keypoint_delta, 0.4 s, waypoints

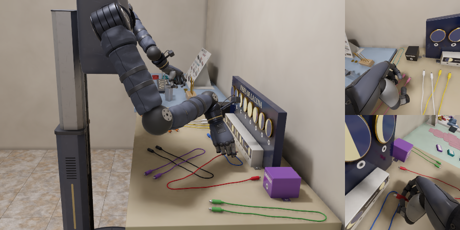R 234 522 1201, 29 93 21, 18 16 -97, 0, tips 18 36 106, 19 57 108, 6 43 66, -10 40 59, -21 40 53. L 45 394 1733, 24 94 -25, -72 0 -69, 12, tips 17 -28 106, 18 -66 108, 6 -43 74, -10 -40 66, -21 -39 60. Base. Camera 558, 1 30 96, 100 -2 0

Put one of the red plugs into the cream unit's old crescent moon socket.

R470507562502494516498498516t503522485i505477481m500501498r500501498l500500499 L499499500498499498504499504t500501501i500500500m500500500l500500500 B500500500
